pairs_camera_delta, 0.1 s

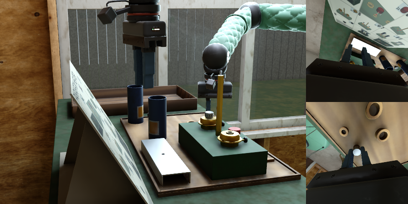R 207 53 1210, 1 97 25, -100 -2 10, 23. L -18 -44 733, 1 97 25, -44 -22 87, 29. Camera 388, -1 -97 -24

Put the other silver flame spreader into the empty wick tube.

R: position x=+1 y=-12 z=-4 grip=-6 | L: position x=+0 y=+0 z=+0
